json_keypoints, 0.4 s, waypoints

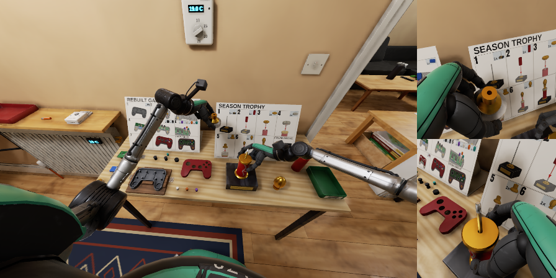R 483 -48 132, -31 51 -80, 86 51 0, 56, tips 15 12 124, 24 83 126, 6 82 125, -10 41 66, -22 39 59. L 548 105 281, 7 -58 -81, -99 -13 1, 34, tips 15 -13 124, 15 -79 125, 6 -45 63, -10 -43 56, -22 -42 51. Base. Camera 98 19 627, 70 17 -70, 23 -97 -1
{"right": {"points": [520.0, -109.0, 228.2, 450.6, -66.9, 132.0, 516.0, -28.2, 131.9], "thumb": [15.0, 12.0, 124.3], "index": [23.7, 83.4, 125.5], "middle": [6.2, 82.5, 125.1], "ring": [-10.0, 40.7, 65.7], "little": [-21.6, 38.9, 59.4]}, "left": {"points": [539.8, 175.5, 377.7, 521.7, 101.9, 280.8, 574.9, 108.8, 280.5], "thumb": [14.7, -13.1, 124.2], "index": [14.6, -78.8, 125.1], "middle": [6.1, -44.8, 62.9], "ring": [-10.3, -42.6, 55.9], "little": [-22.2, -41.8, 51.0]}, "base": [0.0, 0.0, 0.000]}

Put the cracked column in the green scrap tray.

{"right": {"points": [519.9, -109.3, 227.3, 457.6, -63.1, 131.1, 509.1, -32.5, 130.9], "thumb": [14.9, 21.6, 124.4], "index": [23.7, 72.4, 125.5], "middle": [6.2, 72.5, 125.0], "ring": [-10.1, 40.6, 65.4], "little": [-21.1, 39.0, 59.0]}, "left": {"points": [539.6, 175.5, 378.1, 529.0, 103.0, 281.1, 567.4, 107.9, 281.0], "thumb": [16.4, -28.1, 122.2], "index": [16.2, -63.5, 123.0], "middle": [6.1, -44.8, 62.8], "ring": [-10.6, -42.3, 55.8], "little": [-21.8, -41.7, 51.0]}, "base": [0.0, 0.1, 0.000]}
